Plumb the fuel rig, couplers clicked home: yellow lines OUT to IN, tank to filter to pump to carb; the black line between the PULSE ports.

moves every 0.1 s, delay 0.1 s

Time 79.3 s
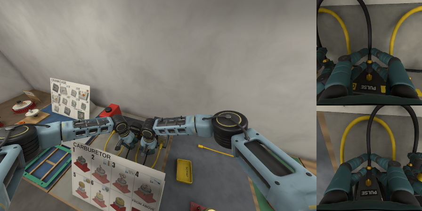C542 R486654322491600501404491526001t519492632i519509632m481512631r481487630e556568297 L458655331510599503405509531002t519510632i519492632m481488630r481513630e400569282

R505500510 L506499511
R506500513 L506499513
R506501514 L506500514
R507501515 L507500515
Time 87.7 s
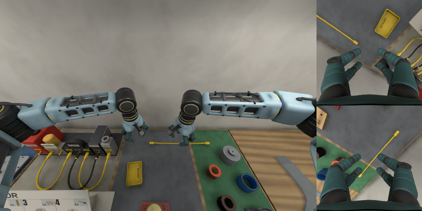C542 R526611316496600503439495579036t519474631i519526631m481526631r481474631e598542286 L474611320502600504419504441036t519526631i519474631m481474631r481526631e403552286

hold
R499500499 L498500499
R503502500500501500500 L501502500500498500500
R508506502500503500500 L504506502500496500500
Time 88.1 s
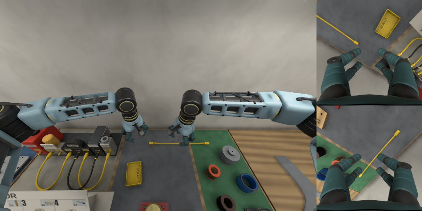C542 R526611316496600503439495579036t519474631i519526631m481526631r481474631e598542286 L474611320502600504419504441036t519526631i519474631m481474631r481526631e403552286

R517512506500506500500 L508512505500492500500
R525519511500509500500 L512519508499487500500
R533526515499512499500 L515526511499482500500
R540532518499515499500 L518531514499479500500
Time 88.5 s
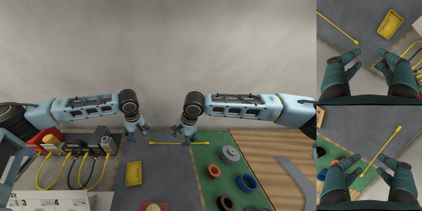C542 R530614318496600503443496582036t519474631i519526631m481526631r481474631e600544285 L475614322502600504424504435036t519526631i519474631m481474631r481526631e405553288

R544535519499516499500 L519535516499477500500
R546536520500517499500 L520536516499476500500
R547536520500517499500e511512491 L519537517499475500500
R547536520500517499500 L519537516500475500500e530518510
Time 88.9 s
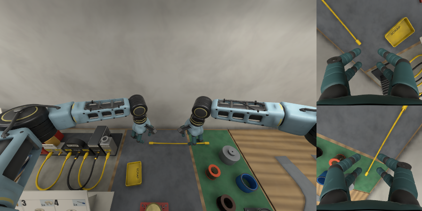C542 R543625325497600502458497591036t519474631i519526631m481526631r481474631e605549282 L481625327501600502442502419036t519526631i519474631m481474631r481526631e413559292

R547536521499517499500 L518537517500475499500e529517508
R546537521499517499500 L518537517500475499500
R545539520499517499500 L517539517500475499500
R544539519500516499500 L517539517500476499500
